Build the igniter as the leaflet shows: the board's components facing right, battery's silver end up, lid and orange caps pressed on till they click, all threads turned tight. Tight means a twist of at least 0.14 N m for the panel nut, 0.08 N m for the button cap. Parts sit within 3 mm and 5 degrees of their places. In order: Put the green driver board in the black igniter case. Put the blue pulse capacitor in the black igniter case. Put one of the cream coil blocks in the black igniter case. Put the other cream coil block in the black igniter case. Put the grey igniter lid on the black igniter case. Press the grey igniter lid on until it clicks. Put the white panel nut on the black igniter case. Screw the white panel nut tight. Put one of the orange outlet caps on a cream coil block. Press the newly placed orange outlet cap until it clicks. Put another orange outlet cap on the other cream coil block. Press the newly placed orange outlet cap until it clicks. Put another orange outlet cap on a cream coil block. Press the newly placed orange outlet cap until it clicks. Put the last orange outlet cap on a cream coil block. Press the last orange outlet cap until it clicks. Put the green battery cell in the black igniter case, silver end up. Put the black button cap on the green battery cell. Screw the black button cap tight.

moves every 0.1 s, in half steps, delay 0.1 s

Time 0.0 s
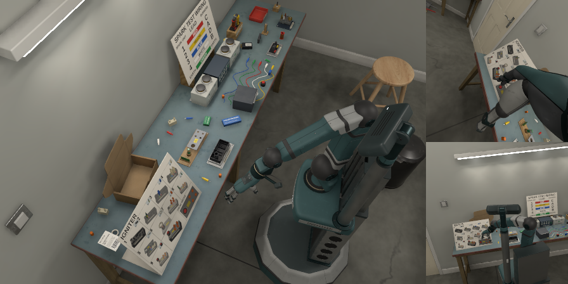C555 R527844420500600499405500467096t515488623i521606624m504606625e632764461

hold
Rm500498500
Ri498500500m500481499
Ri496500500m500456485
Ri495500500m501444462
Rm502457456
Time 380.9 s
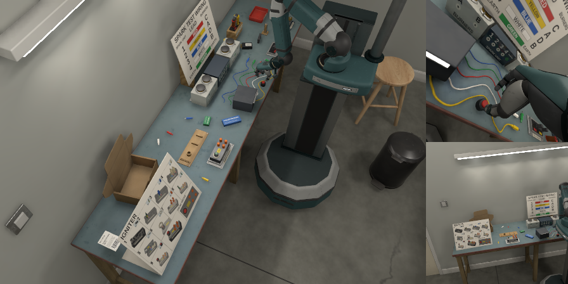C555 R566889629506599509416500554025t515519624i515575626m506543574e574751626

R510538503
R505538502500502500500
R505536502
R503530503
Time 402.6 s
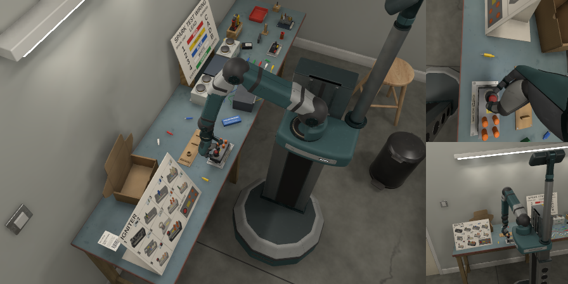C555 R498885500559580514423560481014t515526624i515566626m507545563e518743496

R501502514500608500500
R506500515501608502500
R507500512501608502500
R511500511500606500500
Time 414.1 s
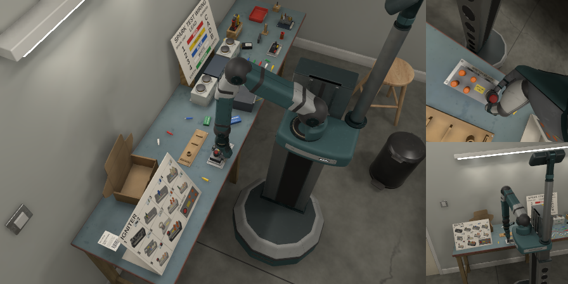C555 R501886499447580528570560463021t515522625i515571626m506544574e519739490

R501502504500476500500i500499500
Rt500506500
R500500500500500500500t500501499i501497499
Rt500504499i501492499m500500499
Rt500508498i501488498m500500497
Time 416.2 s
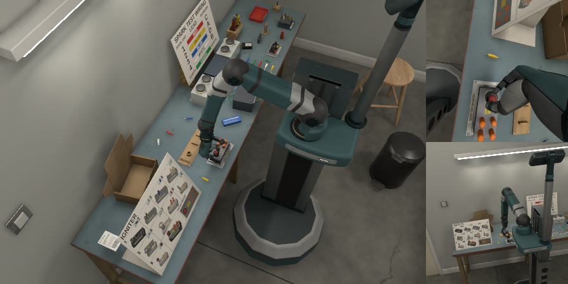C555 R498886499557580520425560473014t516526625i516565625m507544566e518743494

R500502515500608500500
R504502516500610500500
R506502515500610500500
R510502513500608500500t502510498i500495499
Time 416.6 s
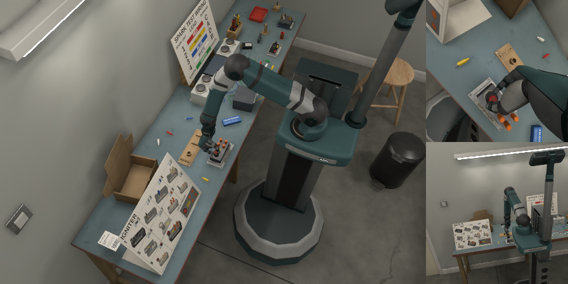C555 R498886501554580474428560535014t515526625i515566625m507544567e519743500

R511504513500606500500
R512502508500600500500m500500499
R513502506499590498500
R510504503499572498500t503509498i500496499
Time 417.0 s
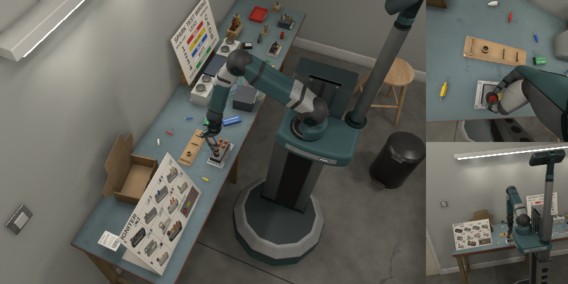C555 R499886502523580444469560574013t515526625i515565625m507544566e521741503

R509504501500554500500t502506498i500497499
R506502500500532500500t501502500i500499500
Rt500499500i500502500
Rt500497500i500504500
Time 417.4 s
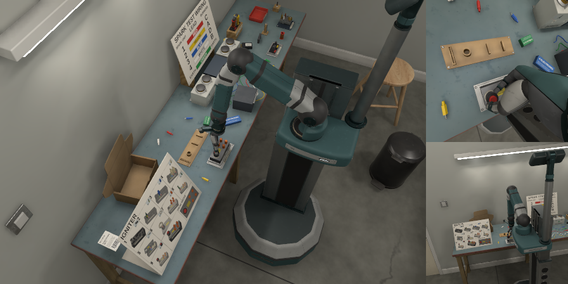C555 R500886502507580440489560579015t514525625i515566625m507544566e522741504

Rt500496500i500505500
hold
Rm500500501
Rm500500504
Rt501501499m500500506
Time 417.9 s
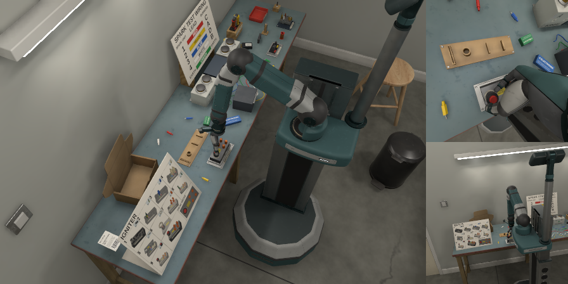C555 R500886502508580440489560579021t514521625i515571625m507544566e522741504

R500498500m500500506
R500496500
hold
Rm499500502
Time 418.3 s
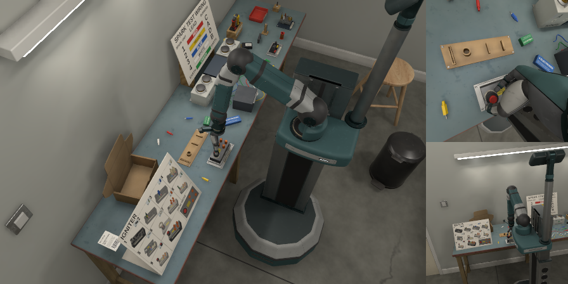C555 R500886502508580440489560579020t515522624i515571625m507544573e522741504

hold
hold
R497500499500480500500
R493500498500456500500
R490500497500432500500
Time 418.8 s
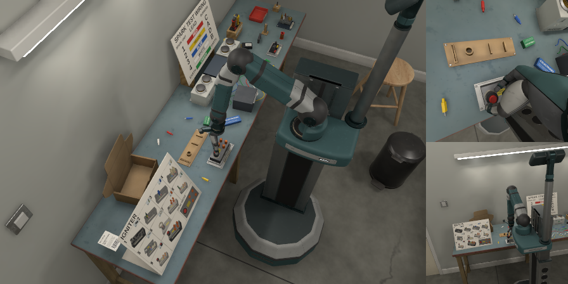C555 R500886502517580442478560577020t515522624i515571625m506543574e522741503

R490500496500416500500
R490498491500404500500
R489498489500394500500
R492500486500390500500
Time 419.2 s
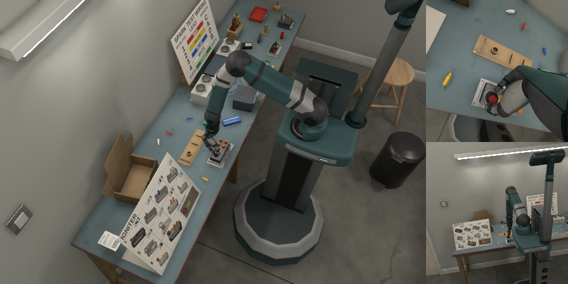C555 R499886501550580466434560545020t515522624i515571625m506543574e520742501

R494500485500390500500
R499500486500392500500
R501500487500392500500
R503500486500390500500
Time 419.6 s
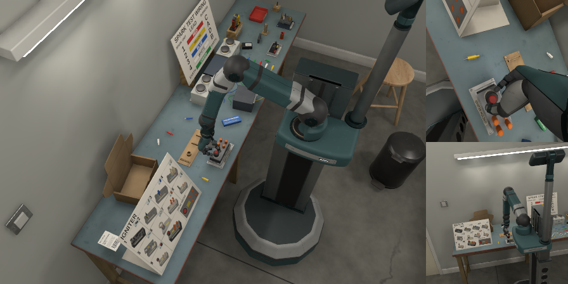C555 R498886500559580513422560483020t515522624i515571625m506543574e518743495

R507500486500390500500
R510500487500390500500
R512500491500390500500
R512500493500392500500
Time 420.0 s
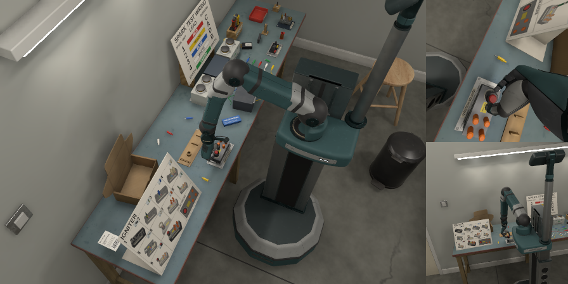C555 R499886499531580552459560432020t515522624i515571625m506543574e517742490

R514500497500392500500
R514500499500390500500
R515500500499390498500
R515500505499390498500
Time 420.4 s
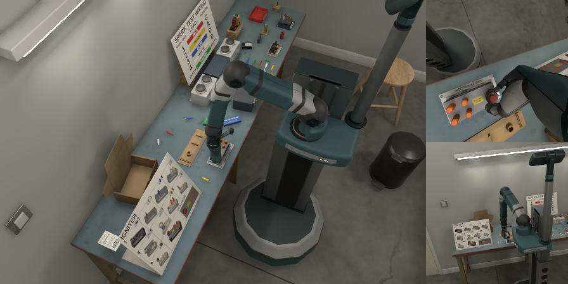C555 R500886498484580558521560423020t515522624i515571625m506543574e518740487

R514500507500394500500
R510500509500404500500
R507500508500416500500
R505502507500436500500
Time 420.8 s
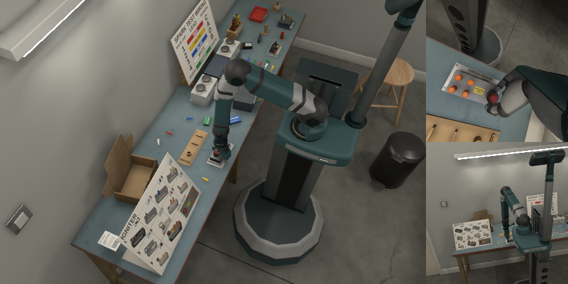C555 R501886499450580533566560456020t515522624i515571625m506543574e519739489

R502502506500456500500t500504500i500496500
R501502504500476500500i500501500
hold
Rt500503500
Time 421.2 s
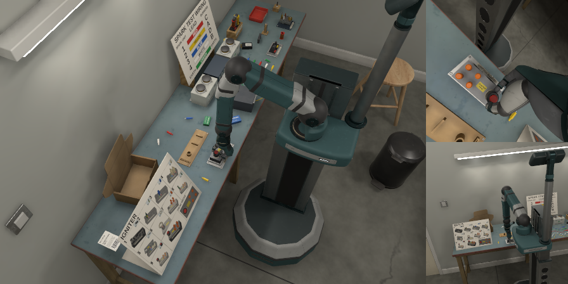C555 R502886499444580522574560471017t515526624i515571625m506543574e519739491

hold
Rt500499500
Rt500503499i500496499m500500499
Rt501507499i501492499m500500497
Rt501509498i501491498
Ri501492499m500500497
R499500498500502500500t500509498m500500497
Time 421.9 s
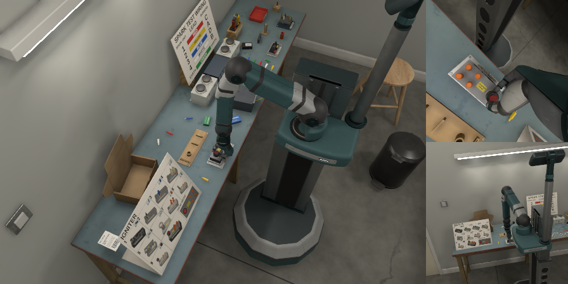C555 R502886499444580522574560470014t516527624i516569624m506544572e519739491

R499500496500520500500m500500497
R496502495500542500500i500492499m500500497
R493502492500564500500t501510498m500500497
R490502491501582502500
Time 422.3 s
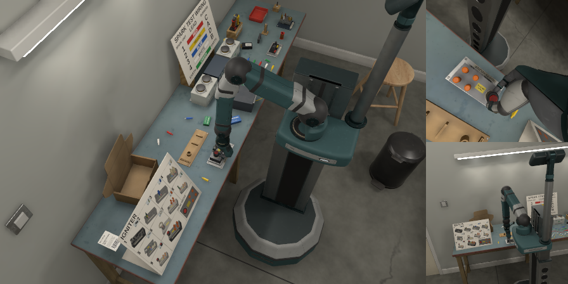C555 R502886499451580533567560455014t515527624i516568625m506544568e519740489

R486502493501596502500t501509498i500494498m500500497
R484502493501604502500t501506499i500496499m500501498
R483502496501608502500
R482502498500608500500m500500501
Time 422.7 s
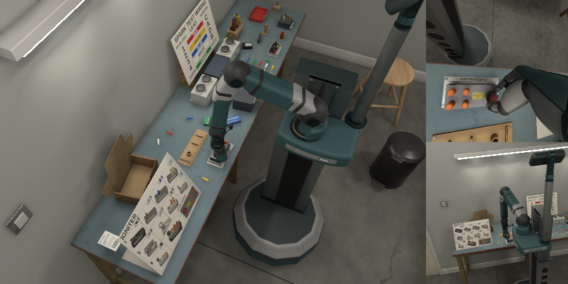C555 R501886498484580558521560423014t515527624i515568625m506544565e518741487

R482502503500608500500
R483502507501608502500t500508498
R485502510501608502500
R487502511500608500500
